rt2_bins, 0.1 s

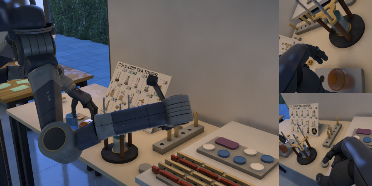R 384 -322 323, -44 63 -64, 82 57 0, 13, tips 15 27 124, 16 67 125, 6 43 74, -10 40 66, -21 39 59. L 276 232 133, 4 7 -100, -86 51 0, 74, tips 15 -3 125, 24 -91 126, 6 -92 125, -10 -40 66, -21 -39 60. Base. Camera 52 -1211 772, 31 89 -35, 94 -33 -2

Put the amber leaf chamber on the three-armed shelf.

0 128 128 128 128 128 128 220 128 128 128 128 128 128 128 128 128 128 128 128 128 128 128 128 128 126 128 128 128 58 128 128 128 128 128 128 128 128 128 128 128 128 128 128 128 128 128 128
